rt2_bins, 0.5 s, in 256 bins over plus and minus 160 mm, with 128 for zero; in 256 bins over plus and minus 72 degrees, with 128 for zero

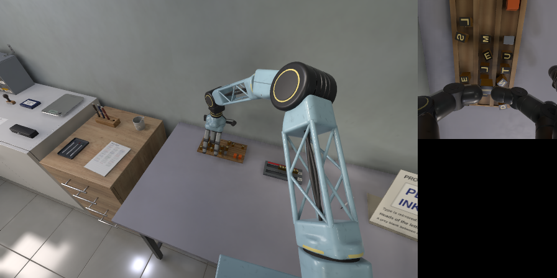R 776 382 838, 4 -1 -100, -100 7 -4, 10, tips 0 -19 158, 30 97 175, 0 15 160, -30 103 173. Camera 18 224 1645, 67 17 -72, 25 -97 0

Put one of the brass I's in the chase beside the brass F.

0 112 35 129 126 123 128 255 128 128 128 128 126 129 128 128 128 128 125 129
